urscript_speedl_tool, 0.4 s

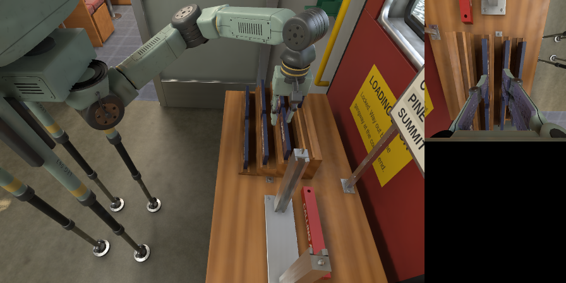R 181 470 482, -1 100 0, -100 -1 10, 28. Base. Camera 652, -3 77 64, 100 4 0

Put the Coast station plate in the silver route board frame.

speedl(in_tool([-0.026, -0.033, 0.003, 0.00, 0.00, 0.00]), a=5)
rq_move(195)
set_base([0.000, 0.000, 0.000])
